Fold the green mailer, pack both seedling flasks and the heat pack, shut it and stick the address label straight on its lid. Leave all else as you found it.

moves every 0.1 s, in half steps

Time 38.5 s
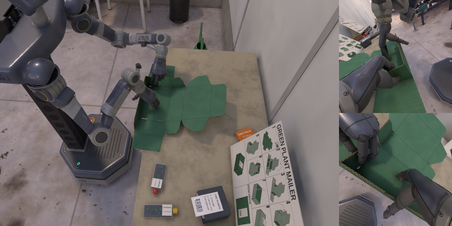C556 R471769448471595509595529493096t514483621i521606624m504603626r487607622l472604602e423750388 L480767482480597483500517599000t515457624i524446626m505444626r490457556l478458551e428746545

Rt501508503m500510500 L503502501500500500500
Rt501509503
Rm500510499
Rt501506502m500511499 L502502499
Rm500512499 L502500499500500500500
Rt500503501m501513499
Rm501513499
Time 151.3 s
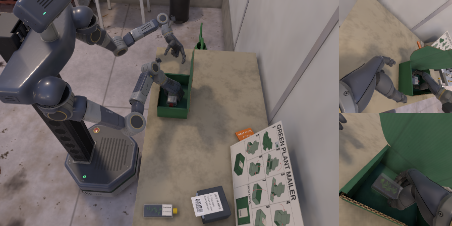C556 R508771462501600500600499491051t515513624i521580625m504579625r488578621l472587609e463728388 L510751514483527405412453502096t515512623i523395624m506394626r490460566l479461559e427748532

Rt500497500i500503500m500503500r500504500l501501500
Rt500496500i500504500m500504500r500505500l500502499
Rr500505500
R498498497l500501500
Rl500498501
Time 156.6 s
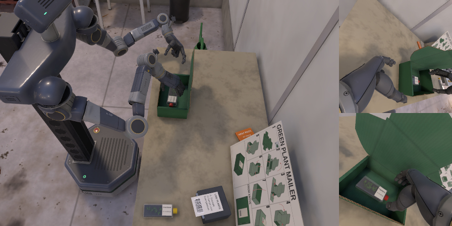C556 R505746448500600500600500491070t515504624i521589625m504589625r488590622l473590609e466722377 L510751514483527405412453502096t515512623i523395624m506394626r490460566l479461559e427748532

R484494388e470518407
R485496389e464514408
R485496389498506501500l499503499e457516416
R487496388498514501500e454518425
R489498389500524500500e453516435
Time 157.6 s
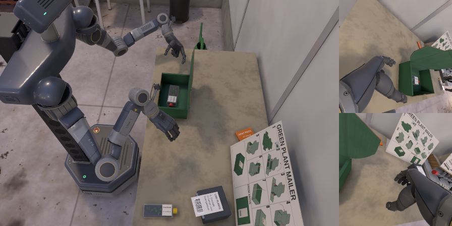C556 R499745387500600500589500454070t515504624i521589625m504589625r488590621l473589609e441731339 L510751514483527405412453502096t515512623i523395624m506394626r490460566l479461559e427748532

R491500387498536501500e452504465
R492498389498536501500e454502468
R492498389500538500500e458502473
R491498387500540500500e460502477
R489496389498544501500e469498480
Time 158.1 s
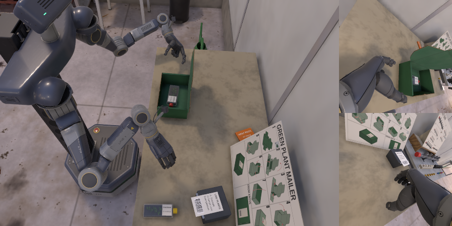C556 R497745357500600501567501426070t515504624i521589625m504589625r488590621l473589609e428732331 L510751514483527405412453502096t515512623i523395624m506394626r490460566l479461559e427748532

R489494389497548499500e477494484
R489494389499550498500e483492485
R488494390500552500500e487488485
R488494390498550501500e494486487
R489496391497550499500e497484488
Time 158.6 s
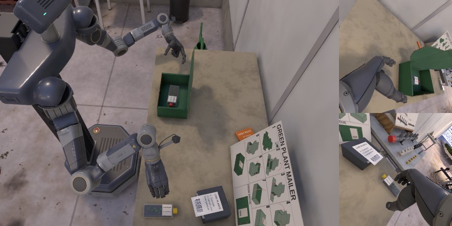C556 R494744326500600500527500404070t515504624i521589625m504589625r488590621l473589609e423729327 L510751514483527405412453502096t515512623i523395624m506394626r490460566l479461559e427748532

R488506401499546498500e499488491
R491520416500538500500e498496497
R495548450500522500500e492514506
R500576486e484532516
R503582501e485536520
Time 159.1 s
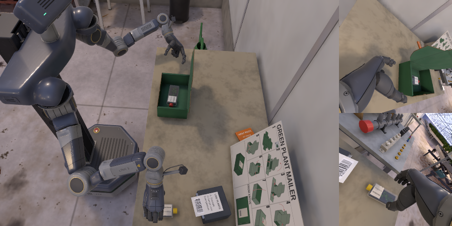C556 R493754309500600501499501400070t515504624i521589625m504589625r488590621l473589609e421731327 L510751514483527405412453502096t515512623i523395624m506394626r490460566l479461559e427748532

R506572501497500499500e489530520
R504542502e495516511
R501514502
R498500501
hold
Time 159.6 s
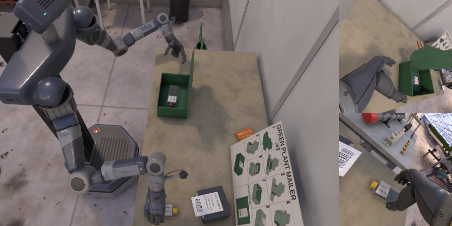C556 R494764309500600500499500400070t515504624i521589625m504589625r488590621l473589609e419735329 L510751514483527405412453502096t515512623i523395624m506394626r490460566l479461559e427748532

hold
hold
hold
R499498503
hold
hold
R497500499
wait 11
R498516501t500502500i500498500m500499501r500498500l500501500
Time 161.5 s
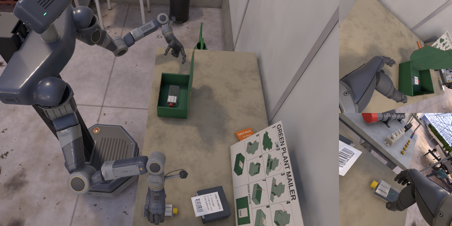C556 R494764309500600500499500400070t515504624i521589625m504589625r488590621l473589609e419735330 L510751514483527405412453502096t515512623i523395624m506394626r490460566l479461559e427748532

R498536501t500505500i500497500
R497542499t500502500i500498500
R500536500
R500520500
R500506500
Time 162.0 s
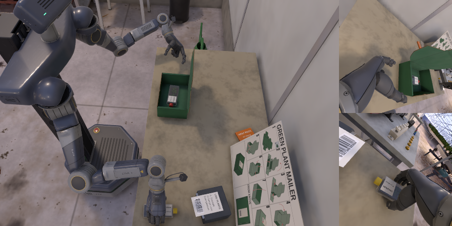C556 R494773309500600500499500400066t515507624i521587625m504588626r488588621l473590609e418739332 L510751514483527405412453502096t515512623i523395624m506394626r490460566l479461559e427748532

hold
Rt500504500i500495500m500496500r500496500l500496500
Ri500494500m500495500r500495500l500495500
Rt500504500i500495500m500495500r500495500l500495500
Rt500504500i500495500m500495500r500495500l500495500
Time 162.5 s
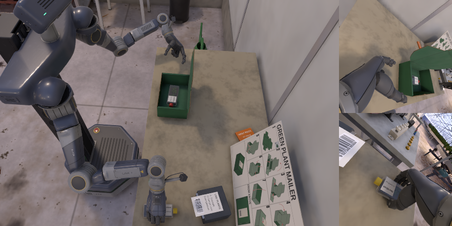C556 R494773309500600500499500400056t515511624i521581625m504582626r488583622l473584609e418739332 L510751514483527405412453502096t515512623i523395624m506394626r490460566l479461559e427748532

Rt500504500i500495500m500495500r500495500l500495500
Rt500504500i500495500m500494500r500495500l500495500
Rt500499500i500501500m500494500r500495500l500495500
Rt500504500i500499500m500499499r500495500l500495500
Rt500514499i500494500m500499499r500499500
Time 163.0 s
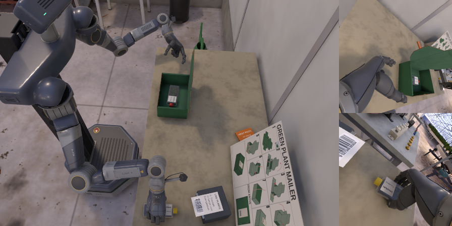C556 R494773309500600500499500400052t516511625i521578625m504577625r488576622l473576609e418739332 L510751514483527405412453502096t515512623i523395624m506394626r490460566l479461559e427748532

Rt501523497i500490499m500497499r500499500
Rt500523496i500489498m500495499r500498500
Rt500524496i500487498m500493499
Rt500523496r500497499l500498500
hold
Rt499523496
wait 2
R496480501
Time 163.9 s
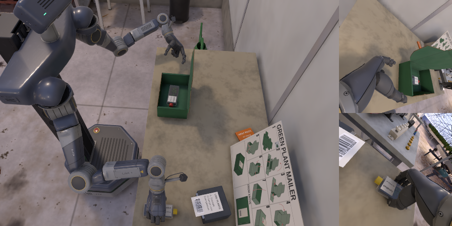C556 R494773309500600500499500400049t516514625i521577625m504577626r487577621l472576609e418739332 L510751514483527405412453502096t515512623i523395624m506394626r490460566l479461559e427748532

R493450500e507480486
R490420500e511468478
R488402501e516462474
R492412520500490500500e514468481
R498436547500474500500e508482490
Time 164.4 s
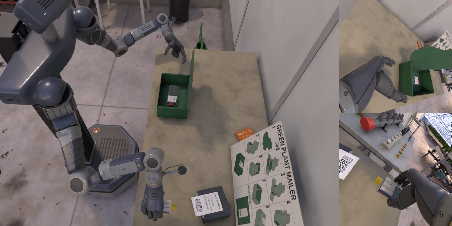C556 R493753311500600500502500400049t516514625i521577625m504577626r487577621l472576609e420732327 L510751514483527405412453502096t515512623i523395624m506394626r490460566l479461559e427748532

R502462574500460500500e502496499
R505480593501450502500e499506503
R509490603501444502500t498523496l501498500e502508506
R511492604500442500500e505508507
R509492605502442499500e509504506
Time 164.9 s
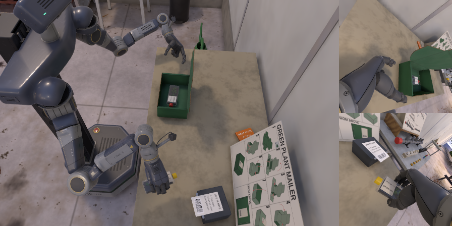C556 R495748335500600499546499411049t516514625i521577625m504577626r487577621l473576609e420733328 L510751514483527405412453502096t515512623i523395624m506394626r490460566l479461559e427748532

R509490605503442501500e514502507
R509492605501446502500e523500509
R509494605500452500500e531498513
R509496605502460499500e540496516
R507496606502466499500e549494522
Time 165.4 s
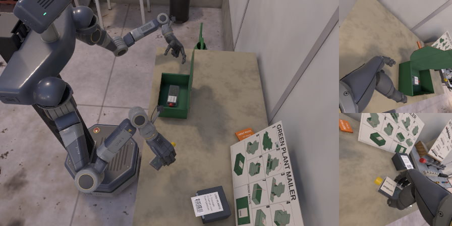C556 R498746364500600499582500443049t516514625i521577625m504577626r487577621l473576609e427732331 L510751514483527405412453502096t515512623i523395624m506394626r490460566l479461559e427748532

R508496608502468499500e554494529
R508496608500468500500e557492534
R507496606500468500500e556490537
R506496608502468499500e556488539
R506496608502470499500e556488544
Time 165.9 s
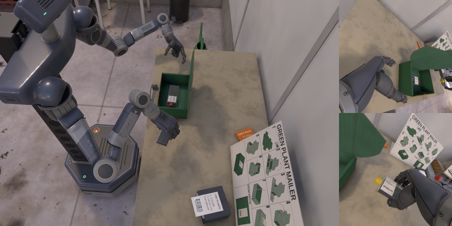C556 R501745394500600500595500470049t516514625i521577625m504577626r487577621l473576609e443730340 L510751514483527405412453502096t515512623i523395624m506394626r490460566l479461559e427748532

R507496606500470500500e555486549
R509498605500474500500e553486556
R509502605502480499500e550486563
R509504605503488501500e550486573
R509504605t497523496r501498500e548484581
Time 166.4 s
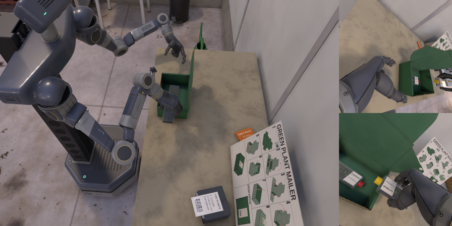C556 R504746423500600500600500491049t516514625i521577625m504577626r487577621l473576609e457726356 L510751514483527405412453502096t515512623i523395624m506394626r490460566l479461559e427748532

R509504605e543482587
R509506605e536482592
R509506605e529480592
R509506605e521478595
R506502576
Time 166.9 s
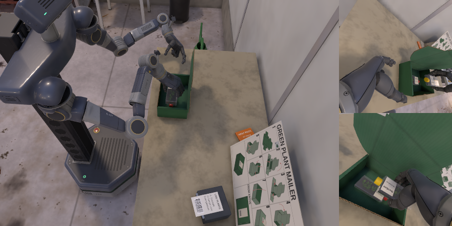C556 R507748453499600500600501491049t514513625i521577625m504577626r488577622l473576609e467720381 L510751514483527405412453502096t515512623i523395624m506394626r490460566l479461559e427748532

R501500533
Rt499523496i499488498l500498500
hold
hold
hold
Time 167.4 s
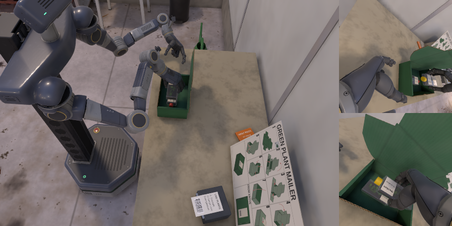C556 R508748457500600500600500491049t514513625i520577625m504577626r488577622l472576609e467720385 L510751514483527405412453502096t515512623i523395624m506394626r490460566l479461559e427748532

hold
R498498497
R498498494
hold
hold
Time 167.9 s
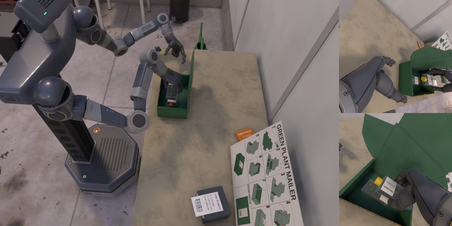C556 R508748457500600500600500491049t514513625i520577625m504577626r488577622l472576609e467720385 L510751514483527405412453502096t515512623i523395624m506394626r490460566l479461559e427748532

Rt500523496
hold
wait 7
R497542507
R499582513
R498586511e483532504
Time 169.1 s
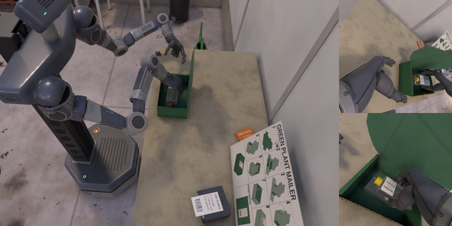C556 R508759459499600500600501491049t515513625i520577625m504577626r488577622l472576609e465724386 L510751514483527405412453502096t515512623i523395624m506394626r490460566l479461559e427748532

R498562501t500518497i500491499m500495499r500498500
R498534497t500506500i500497500m500498500r500499500l500499500
Rt500499500i500501500m500501500r500501500l500501500
Rt500498500i500502500m500502500r500503500l500503500
Rt500497500i500503500m500504500r500504500l500504500
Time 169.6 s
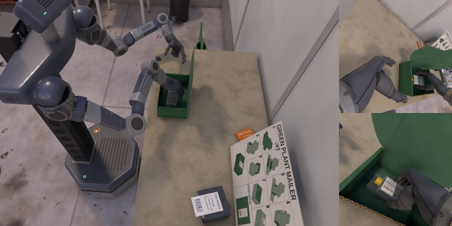C556 R508766459500600500600500491053t515511625i520579626m504579626r488579622l472577609e463727385 L510751514483527405412453502096t515512623i523395624m506394626r490460566l479461559e427748532

Rt500496500i500504500m500504500r500505500l500505500
Rt500498500m500504500l501504500
Rt500501500l500504500
Rl500503500
Rl500503500
Rl500501500
hold
Ri501500500
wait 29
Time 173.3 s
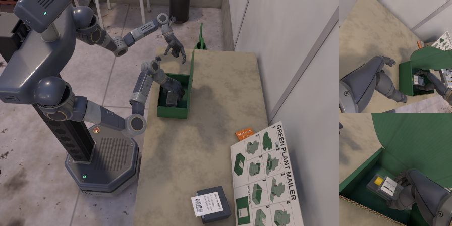C556 R508766459500600500600500491058t515510625i521583626m504584626r488583622l473585609e463727385 L510751514483527405412453502096t515512623i523395624m506394626r490460566l479461559e427748532

R497456495t500495500i500506500m500505500r500506500l500503500
R492414488r500505500l500504500
R490408471499498498500t500488500i500512500m500512500r500512500l500508498e519464482
R487424449500494500500t500482499i500516500m500518500r500518500l500512495
R485452418498490501500t500484498m500516499r500514500l500512495
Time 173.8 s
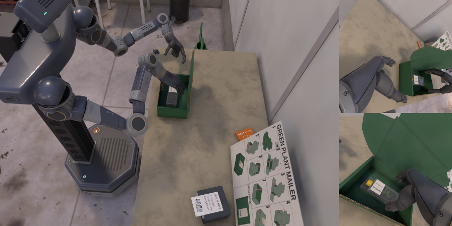C556 R506748453500600500600500493086t515496625i521597626m504597626r488598622l473595607e466721380 L510751514483527405412453502096t515512623i523395624m506394626r490460566l479461559e427748532

R484480392498486501500i499507499r500508499l499510495
R482494381500484500500i500504499r500503500e461522389
R480496383500484500500i500502499r500502500e451518388
R483496386498482501500e441516395
R483496386496480501500e431516402
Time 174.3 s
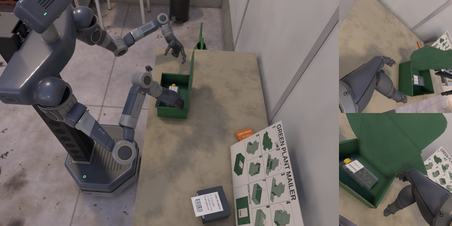C556 R502745423500600500600500508096t515487623i521605624m504606625r488607622l472605602e455726352 L510751514483527405412453502096t515512623i523395624m506394626r490460566l479461559e427748532

R484496385492476498500e424510409
R486500384489474498500e416506417
R486500384489474498500e410504426
R487500393489474498500e412502439
R491498434493484500500
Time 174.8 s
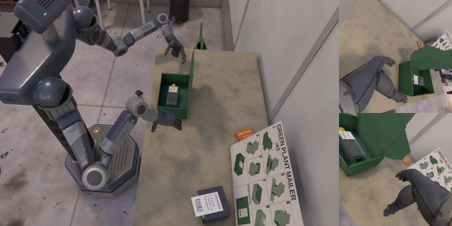C556 R498745392504600491595499531096t515487623i521606624m504606625r488607622l472605602e431729330 L510751514483527405412453502096t515512623i523395624m506394626r490460566l479461559e427748532

hold
R499500498500500500500
R500500500
hold
hold
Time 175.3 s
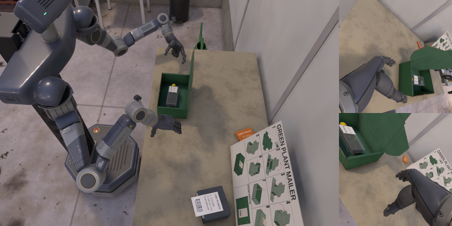C556 R498745389503599490594500534096t515487623i521606624m504606625r488607622l472605602e429729329 L510751514483527405412453502096t515512623i523395624m506394626r490460566l479461559e427748532

B503500500
B511501499
B523502497
B535503496
B544503495
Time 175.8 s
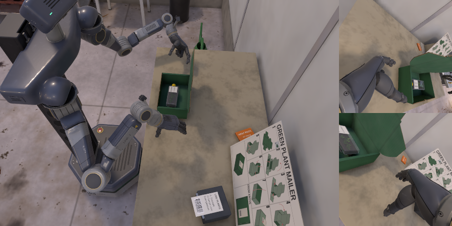C556 R506745388504599490594500533096t515487623i521606624m504606625r488607622l472605602e437729329 L519751513483527405411454503096t515512623i523395624m506394626r490460566l479461559e437748532

B549503495
B548503495
B543503496
B535503496
B524502497
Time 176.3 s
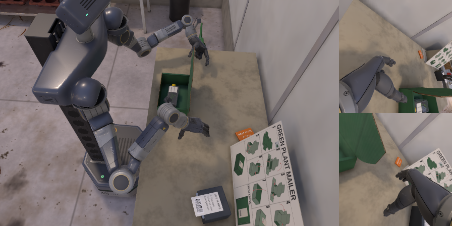C556 R529746386503599490595500531096t515487623i521606624m504606625r488607622l472605602e459729328 L544752511481527406412453504096t515512623i523395624m506394626r490460566l479461559e463748531

B511501499
hold
hold
hold
hold
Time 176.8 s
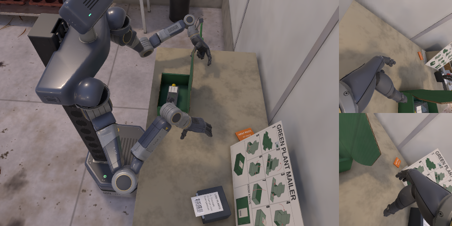C556 R532745386503599490595500531096t515487623i521606624m504606625r488607622l472605602e462729328 L547751511481527406412454505096t515512623i523395624m506394626r490460566l479461559e465748531

hold
hold
hold
hold
hold
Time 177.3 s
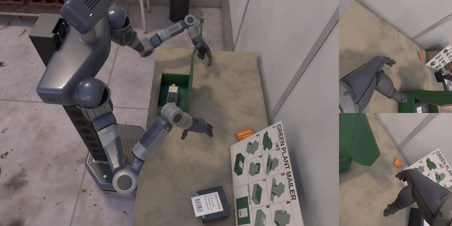C556 R532745386503599490595500531096t515487623i521606624m504606625r488607622l472605602e462729328 L548751511481527406412453505096t515512623i523395624m506394626r490460566l479461559e466748531

hold
hold
hold
hold
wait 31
R540500516500498500500
